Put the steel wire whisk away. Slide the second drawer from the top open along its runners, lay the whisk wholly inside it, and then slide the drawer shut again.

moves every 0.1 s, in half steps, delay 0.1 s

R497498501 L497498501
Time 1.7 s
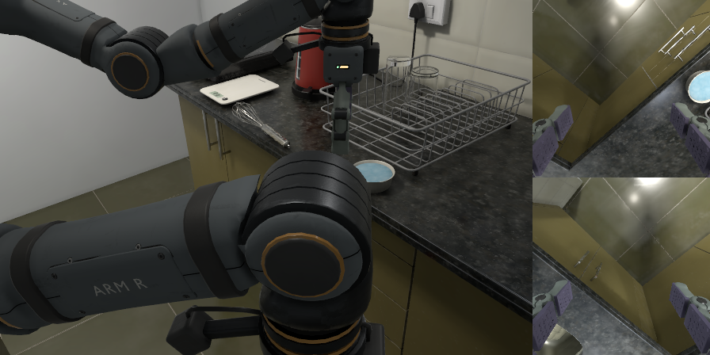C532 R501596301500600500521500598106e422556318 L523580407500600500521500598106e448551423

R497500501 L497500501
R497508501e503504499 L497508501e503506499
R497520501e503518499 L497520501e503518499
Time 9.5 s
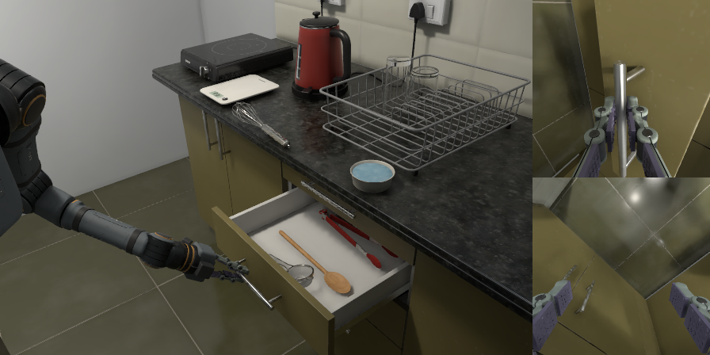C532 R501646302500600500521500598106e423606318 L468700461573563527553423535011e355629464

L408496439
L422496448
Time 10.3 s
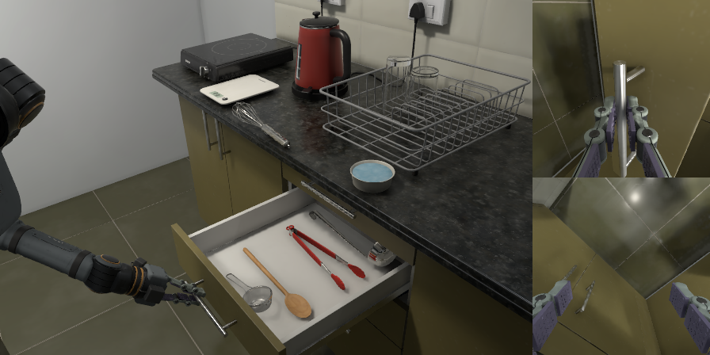C532 R501646301500600500521500598106e423605318 L444700446573563527553423535011e335621444

hold
L497496498499500502540
L497496498499500502540
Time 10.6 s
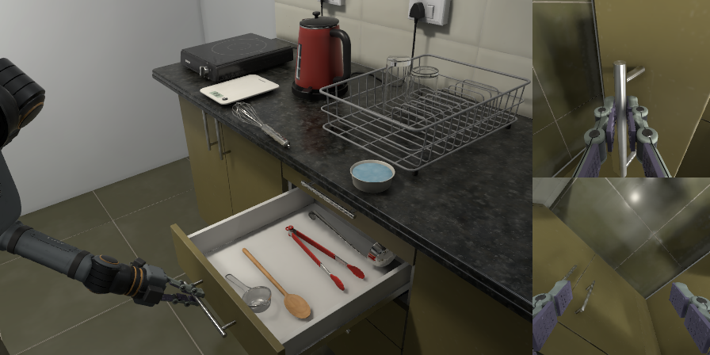C532 R501646301500600500521500598106e423605318 L444700445573563527554423535011e335621443

L497496498500500500540
L497496498500500500540
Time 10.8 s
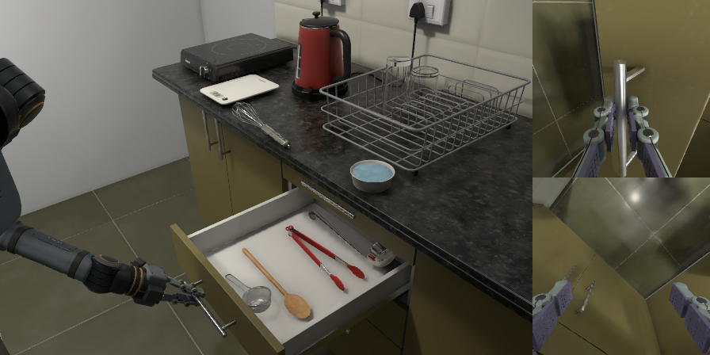C532 R501646301500600500521500598106e423605318 L444700445573563526554423535016e335621443

hold
hold
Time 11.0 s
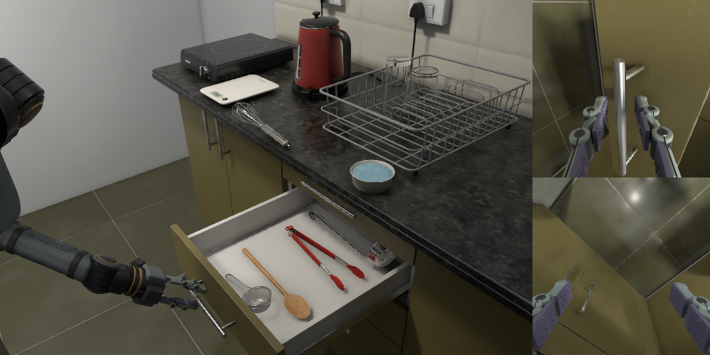C532 R501646301500600500521500598106e423605318 L444699445573563527554423535033e335621443

hold
hold
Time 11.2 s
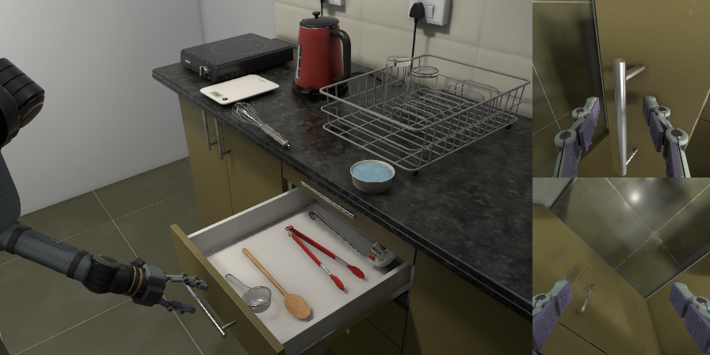C532 R501646301500600500521500598106e423605318 L444699445573563527554423535052e334621443

L491492499
L480482494
L468470491498504499500
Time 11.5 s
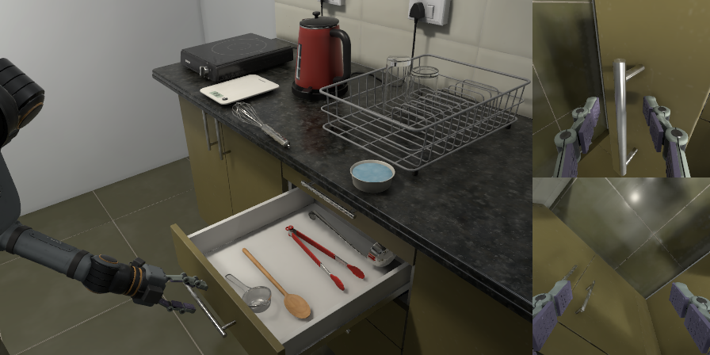C532 R501646301500600500521500598106e423605318 L444699445573563527554423535052e334621443

L462462489493510500500
L469452489486520503500
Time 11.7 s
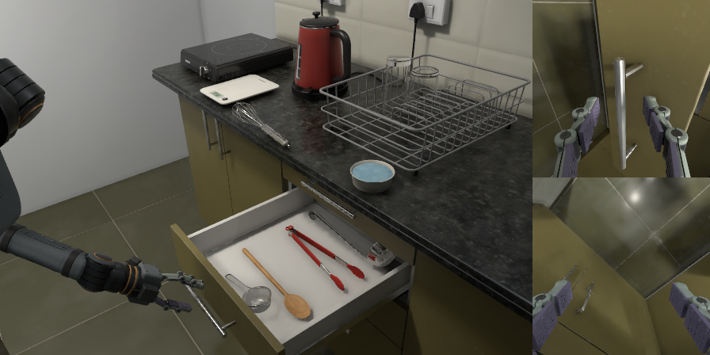C532 R501646301500600500521500598106e423605318 L441697444573563526554423535052e331618442

L486444486479528503500
L510434478475530505500
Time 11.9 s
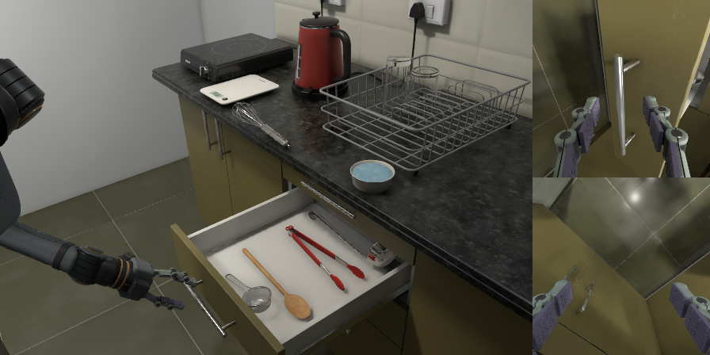C532 R501646301500600500521500598106e423605318 L439694443574564522555424535052e328614444

L534426467473528508500
L559422465480524516500
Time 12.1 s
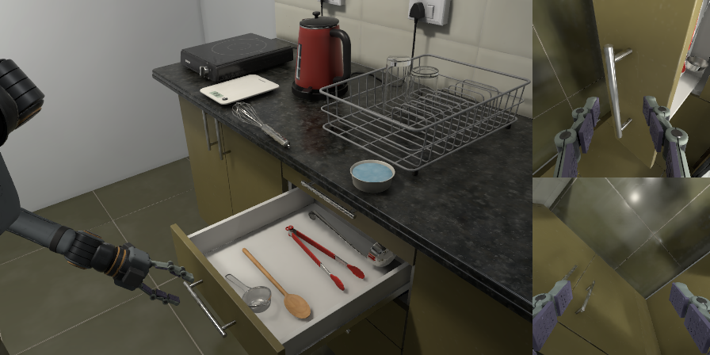C532 R501646301500600500521500598106e423605318 L438687442574567508561428535052e327610455

L581424472487516523500
L594428488498508528500
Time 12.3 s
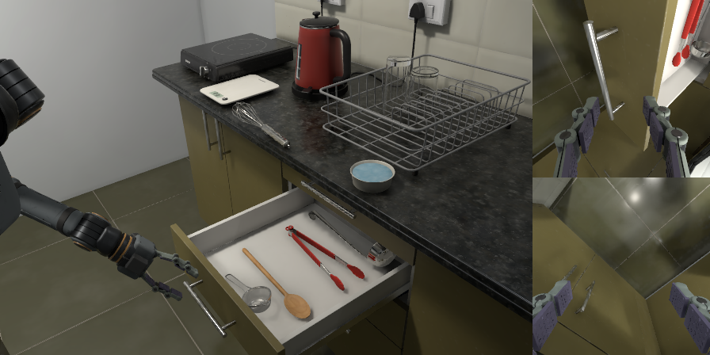C532 R501646301500600500521500598106e423605318 L443680438571570497566434535052e332610467

L598430507508500532500
L598430526514496533500
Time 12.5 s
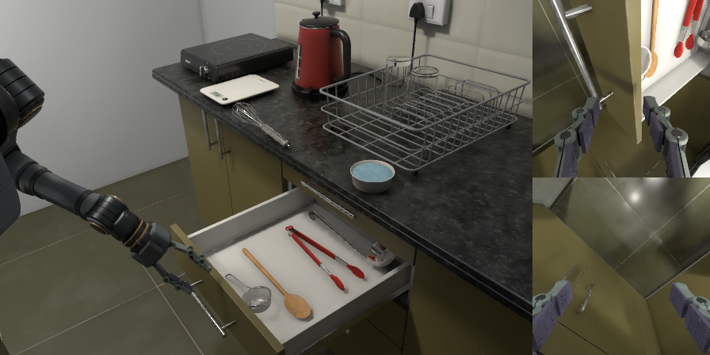C532 R501646301500600500521500598106e423605318 L451674437565576494573440534052e345613479

L596432544516494534500
L590432560514492533500
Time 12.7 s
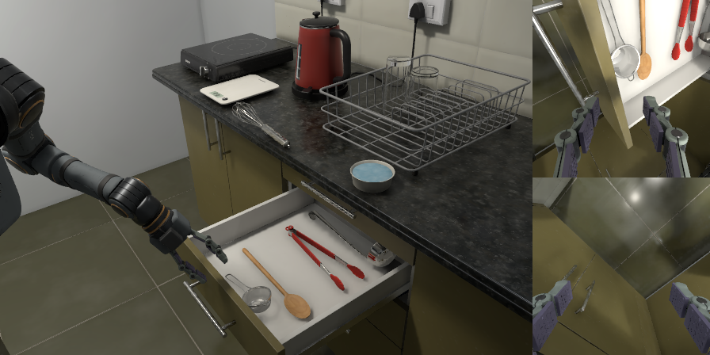C532 R501646301500600500521500598106e423605318 L460668438557582497578447532052e361616486

L584432570512490532500
L575428576512488529500
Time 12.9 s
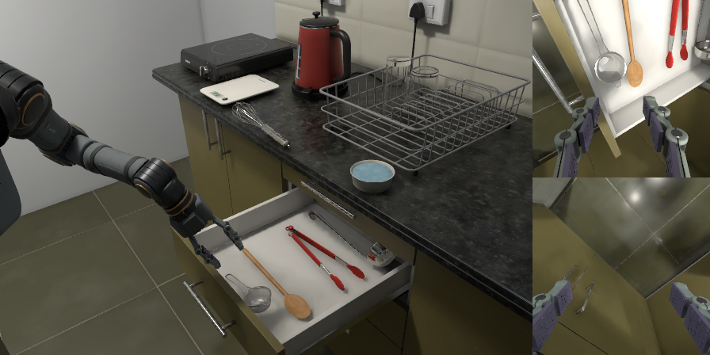C532 R501646301500600500521500598106e423605318 L469662443548588502583454531052e378614493

L567426580508488527500
L559426585506488523500
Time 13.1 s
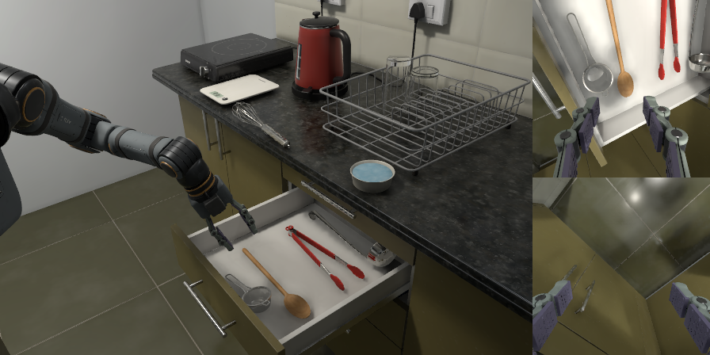C532 R501646302500600500521500598106e423606318 L477656450538592507586461533052e391610496

L553426590503488521500
L548428594501490520500
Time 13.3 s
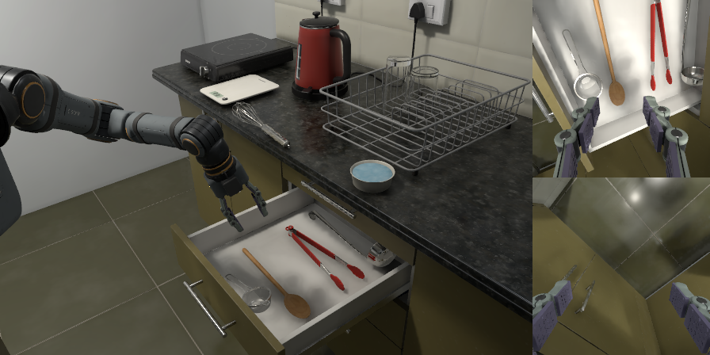C532 R501646301500600500521500598106e423606318 L483649457530595510588468535052e399605498

L541428597498490518500
L535430600497492515500
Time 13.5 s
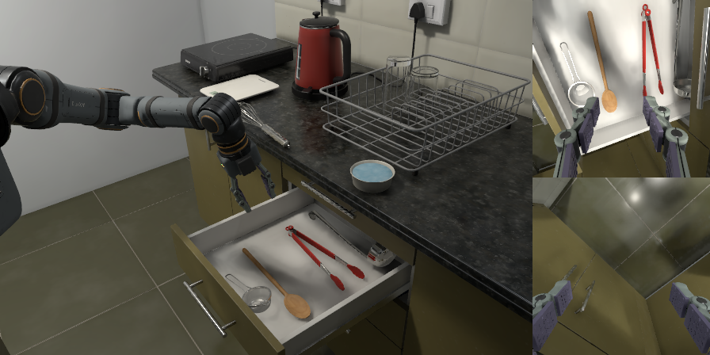C532 R501646301500600500521500598106e423606318 L487643466524597511589474538052e404599500

L531430602494492513500
L524432605492494512500
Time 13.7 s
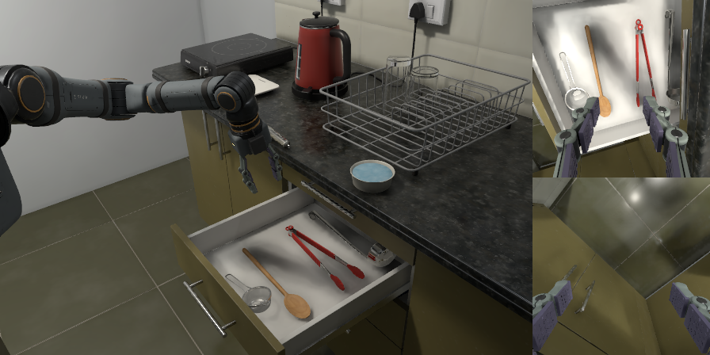C532 R501646301500600500521500598106e423606318 L491637475518598510589480541052e407593502

L517432605492494509500
L510434608491494506500
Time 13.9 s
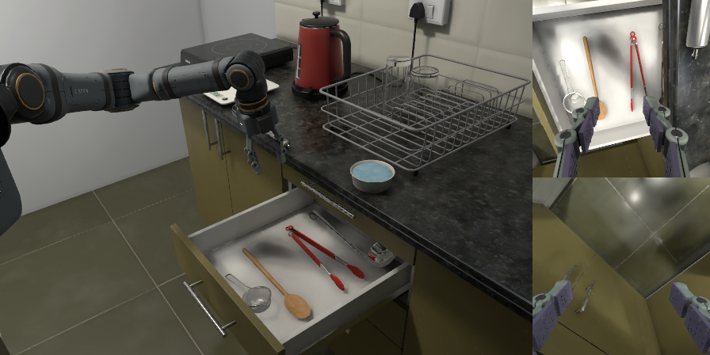C532 R501646301500600500521500598106e423606318 L494630485513599508589485544052e410589503

L505434609489494502500
L503438605488494499500
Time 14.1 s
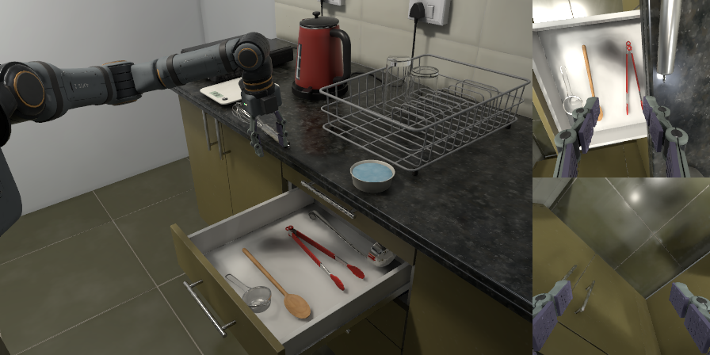C532 R501646302500600500521500598106e423606318 L496624495511599505588488545052e411585504

L500446598492494497500
L500460579495496497500
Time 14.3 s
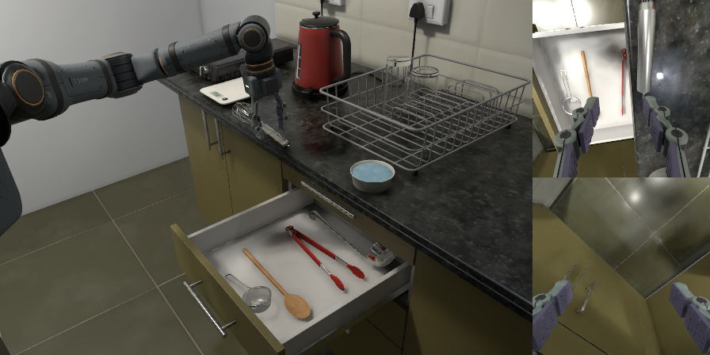C532 R501646301500600500521500598106e423606318 L497619505510599500587491548052e411581504

L502476559497498498500
L504490534
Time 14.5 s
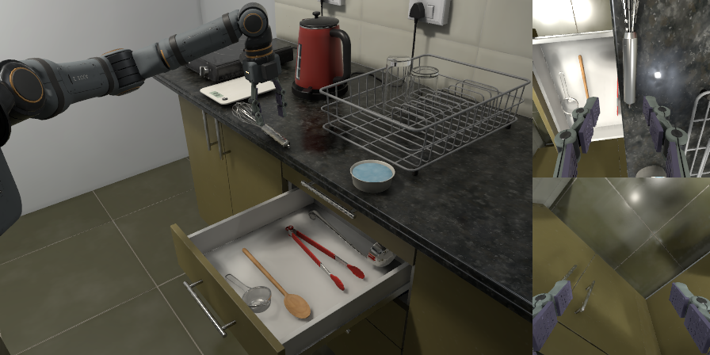C532 R501646302500600500521500598106e423606318 L497614513511599498587491549052e412580504

hold
L499498502
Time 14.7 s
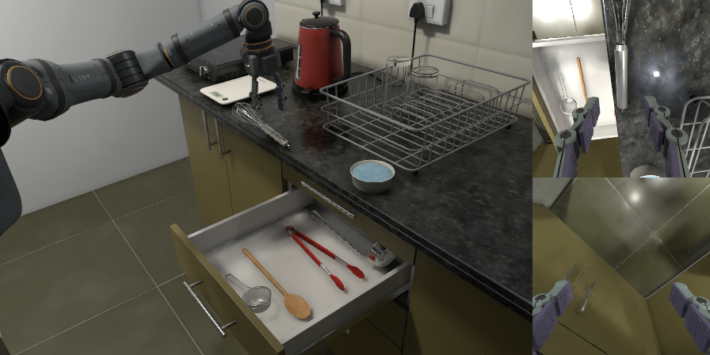C532 R501646302500600500521500598106e423606318 L497613517511599496587492549052e415581503

hold
hold
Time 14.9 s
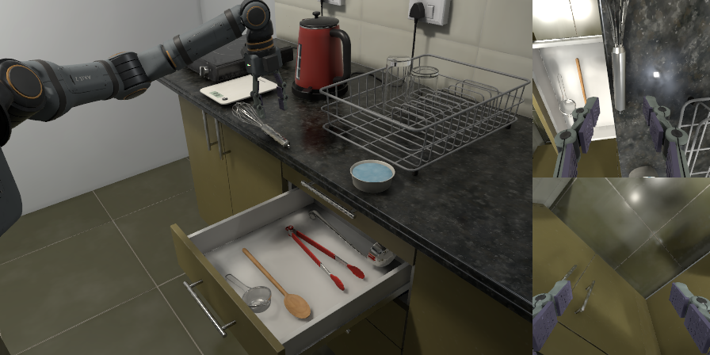C532 R501646302500600500521500598106e423606318 L498613518511599496587492549052e415582502

hold
hold
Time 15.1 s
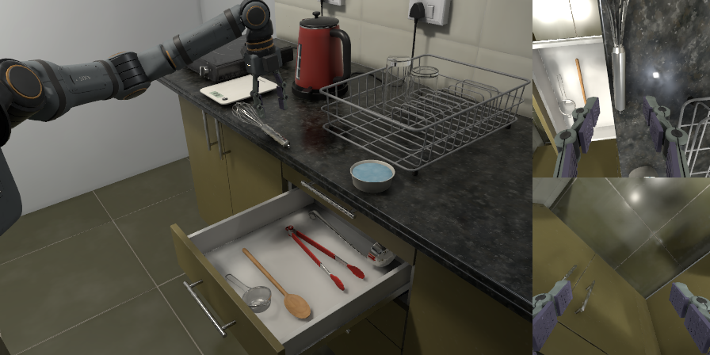C532 R501646301500600500521500598106e423606318 L498613518511599497587492549052e415582502

hold
L493498496
L492496494
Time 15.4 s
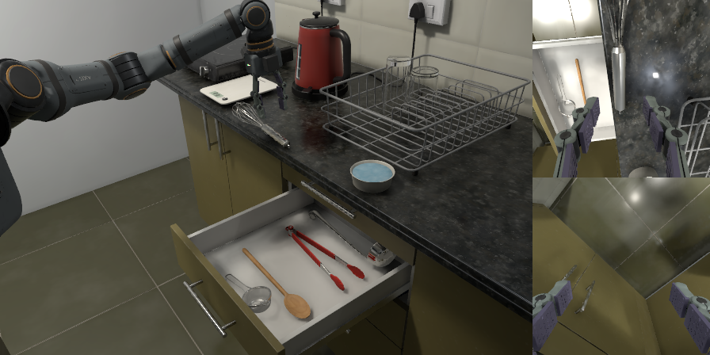C532 R501646301500600500521500598106e423606318 L498613518511599497587491549052e415582502

hold
hold
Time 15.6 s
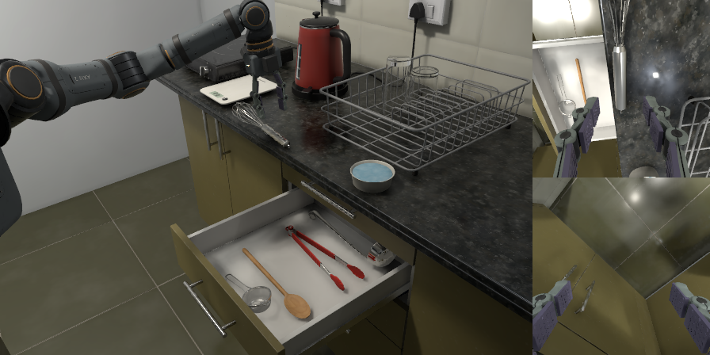C532 R501646301500600500521500598106e423606318 L498613517511599497587491549052e415581503

hold
L497506505502498504500
L497518508502498508500
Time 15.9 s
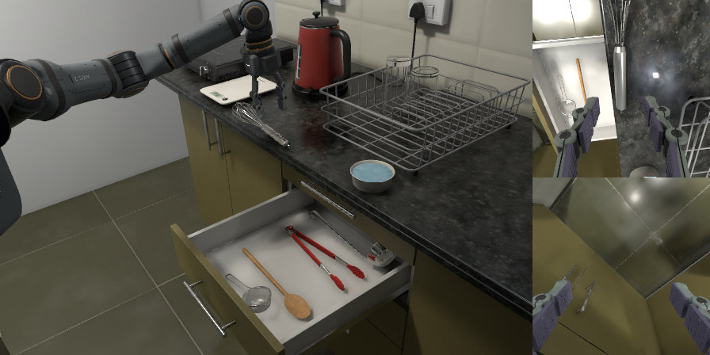C532 R501646301500600500521500598106e423606318 L497613517511599497587491549052e414581503

L498540511503498514500
L499560509503500517500
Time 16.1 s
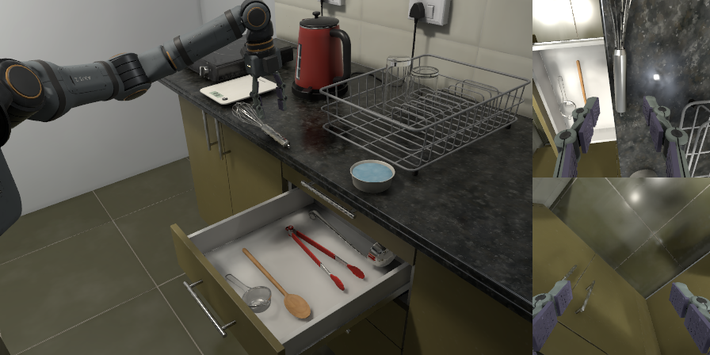C532 R501646301500600500521500598106e423606318 L497614518509600498586493550052e417583501

L498570506505500515500
L498568503503500509500
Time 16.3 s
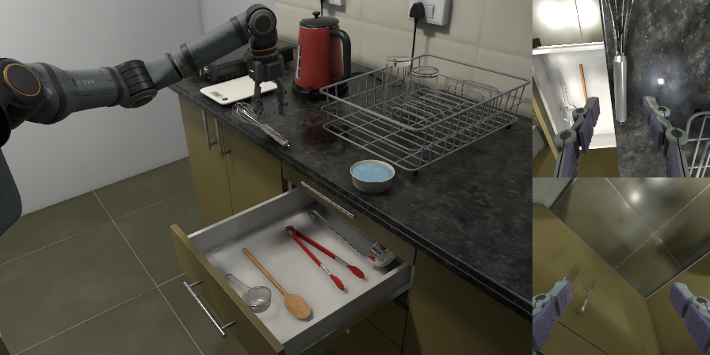C532 R501646301500600500521500598106e423606318 L498618519506600498586496550052e420587498

L494552501
L496538499
